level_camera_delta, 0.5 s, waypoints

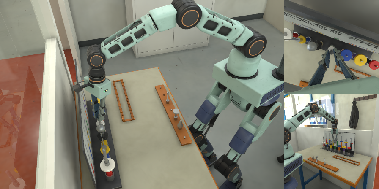R -216 792 756, -10 99 -10, -75 -1 67, 17. Base. Camera 946, -3 67 74, 100 4 0

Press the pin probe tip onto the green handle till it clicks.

R500509499501500500483 B500500500
